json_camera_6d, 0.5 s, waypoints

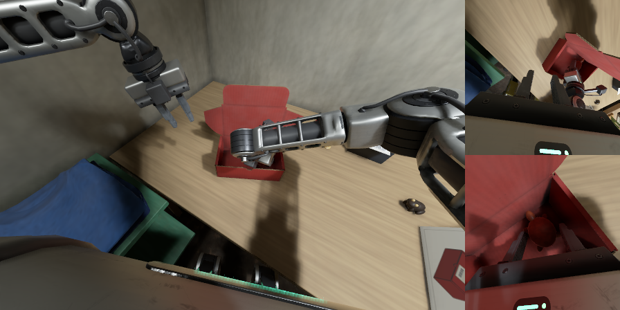R 103 8 558, 37 17 91, 86 32 -40, 65. L -130 -92 395, 22 57 79, 94 -34 -2, 35. Base. Head 10 52. Camera 476, 0 -62 -79
{"right": {"position": [0.103, 0.008, 0.558], "rotation": [0.357, -0.934, 0.029, 0.858, 0.316, -0.404], "gripper": 0.065}, "left": {"position": [-0.130, -0.092, 0.395], "rotation": [-0.262, -0.750, 0.608, 0.939, -0.343, -0.018], "gripper": 0.035}, "base": [0.000, 0.000, 0.000], "head": [0.180, 0.906]}

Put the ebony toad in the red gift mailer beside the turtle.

{"right": {"position": [0.101, -0.045, 0.487], "rotation": [0.357, -0.934, 0.029, 0.858, 0.316, -0.404], "gripper": 0.065}, "left": {"position": [-0.129, -0.092, 0.395], "rotation": [-0.262, -0.750, 0.608, 0.939, -0.342, -0.018], "gripper": 0.035}, "base": [0.000, 0.000, 0.000], "head": [0.180, 0.906]}
